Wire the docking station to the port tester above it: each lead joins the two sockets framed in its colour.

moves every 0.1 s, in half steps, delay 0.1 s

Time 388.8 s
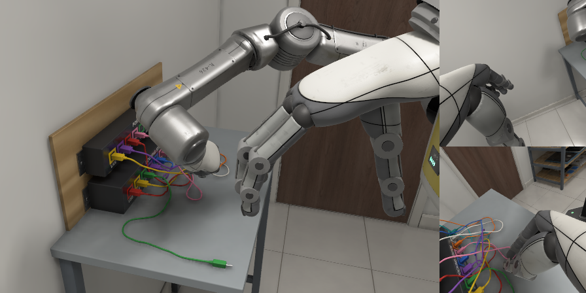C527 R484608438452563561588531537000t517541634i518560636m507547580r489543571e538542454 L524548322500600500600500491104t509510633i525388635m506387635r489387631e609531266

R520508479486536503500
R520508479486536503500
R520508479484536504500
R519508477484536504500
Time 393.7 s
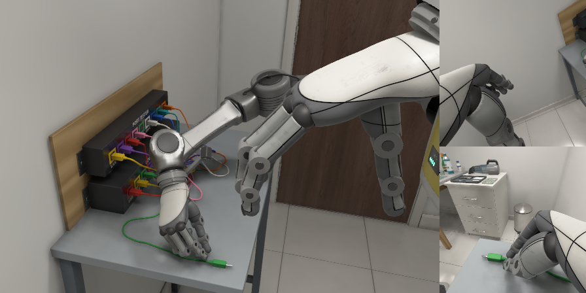C527 R496641404554582482468500405000t517541634i518560636m507547580r489543571e539584492 L524548322500600500600500491104t509510633i525388635m506387635r489387631e609531266

R510498497500496500500t499492500i499509500
R513498495500494500500
R515496494501492502500
R515496494501492502500
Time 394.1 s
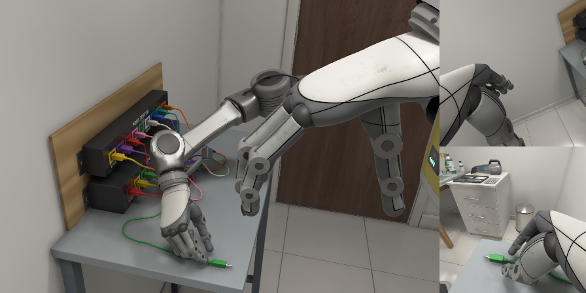C527 R498641403555582483471500404009t516533634i517569635m507547580r489543571e538584492 L524548322500600500600500491104t509510633i525388635m506387635r489387631e609531266

R515496494500492500500
R515498494500494500500
R513502495500494500500
R511506496
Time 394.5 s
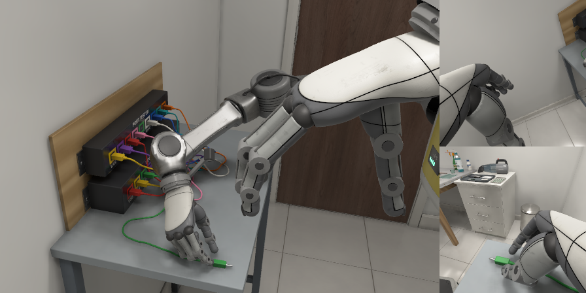C527 R500640401555582487476500403010t516532634i517570635m507547580r489543571e538584490 L524548322500600500600500491104t509510633i525388635m506387635r489387631e609531266

R512510498
R511512499500498500500
R509510499
R505506501
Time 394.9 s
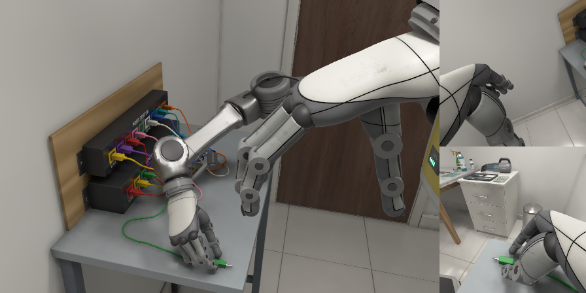C527 R502643400556582488478501402010t516532634i517570635m507547580r489543571e538585489 L524548322500600500600500491104t509510633i525388635m506387635r489387631e609531266

hold
R504500502t500502500
Rt501504500i500497500
R503500501
Rt501504500i500497500
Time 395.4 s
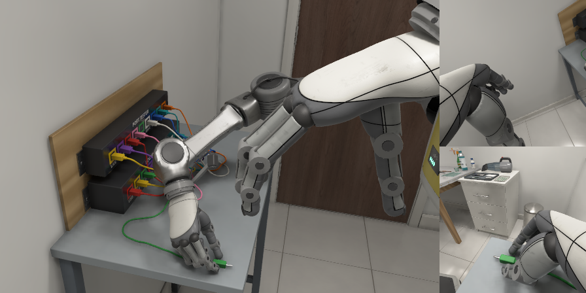C527 R503643400556582488478501402009t516534634i517569635m507547580r489543571e538586489 L524548322500600500600500491104t509510633i525388635m506387635r489387631e609531266

Rt501504500i500496500
R503500501
Rt500504500i500496500
Rt500504500i500496500
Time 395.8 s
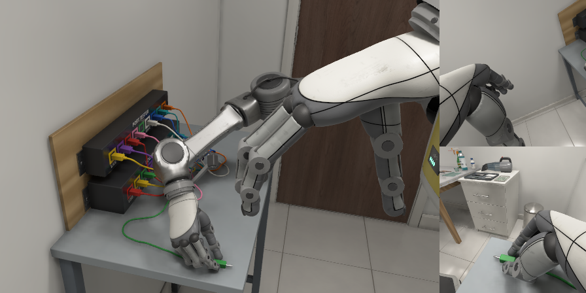C527 R503643400556582488478501402002t516538634i517565635m507547580r489543571e538586489 L524548322500600500600500491104t509510633i525388635m506387635r489387631e609531266

Rt500504499i500496499
Rt501514495i502486495m500500497r500501497
Rt502524490i504477490r500500497
Rt503527488i505475488m500500496r500500497
